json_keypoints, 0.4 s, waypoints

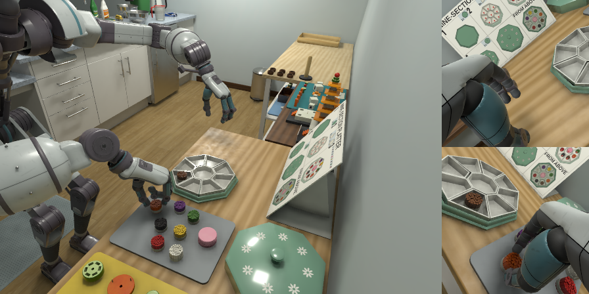R 678 -84 44, 1 1 -100, 87 50 1, 17, tips 21 31 153, 23 82 155, 9 54 88. L 677 357 136, -1 0 -100, -98 17 1, 59, tips 21 -18 153, 33 -98 154, 9 -98 154. Base. Camera 1071 -577 647, -31 78 -55, 92 39 5
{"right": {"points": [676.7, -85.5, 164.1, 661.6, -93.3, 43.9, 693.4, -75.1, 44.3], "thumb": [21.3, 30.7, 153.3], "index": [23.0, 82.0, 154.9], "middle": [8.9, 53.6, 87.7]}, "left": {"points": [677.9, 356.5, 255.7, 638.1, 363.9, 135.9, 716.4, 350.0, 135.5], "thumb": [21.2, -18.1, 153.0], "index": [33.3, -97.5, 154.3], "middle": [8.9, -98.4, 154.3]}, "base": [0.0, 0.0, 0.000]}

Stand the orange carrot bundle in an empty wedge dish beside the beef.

{"right": {"points": [689.6, -58.0, 209.3, 681.1, -62.0, 89.2, 699.9, -51.2, 89.4], "thumb": [22.3, 35.8, 152.3], "index": [23.8, 76.2, 153.8], "middle": [8.8, 53.5, 84.7]}, "left": {"points": [677.9, 356.5, 255.8, 637.9, 363.8, 136.0, 716.5, 349.9, 135.6], "thumb": [21.3, -17.8, 153.1], "index": [33.3, -97.7, 154.3], "middle": [8.9, -98.5, 154.3]}, "base": [0.2, 0.0, 0.000]}
